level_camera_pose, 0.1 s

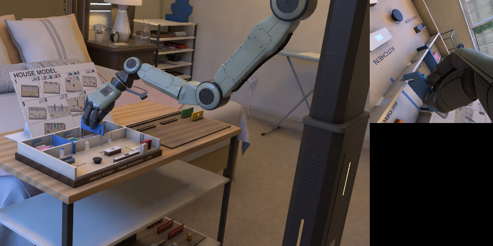R -295 560 1670, -36 90 24, -57 -1 -82, 1, tips 20 47 149, 31 67 150, 9 67 150, -13 52 67. Base. Camera 658, 3 30 95, 100 -10 0
R426640667464590524443499418001t500500500i500500500m500500500r500500500 B500500500

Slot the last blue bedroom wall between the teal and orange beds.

R426641667464590524443499418000t502514495i499493497m499492496
